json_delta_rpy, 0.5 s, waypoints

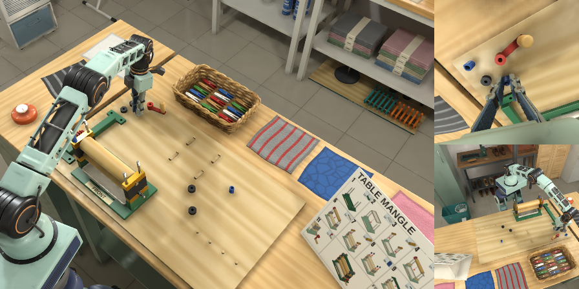R 662 32 41, -15 8 -99, -50 -87 0, 16. Base. Camera -270 -619 1253, 58 20 -79, 37 -93 3

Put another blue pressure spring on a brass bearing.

{"arm": {"position": {"x": -29.2, "y": 2.8, "z": 80.2}, "rotation": {"roll": 0.3, "pitch": 0.2, "yaw": -0.5}, "grip": 0.07}, "base": {"forward": 0.1, "left": 0.0, "turn_left": 0.0}}
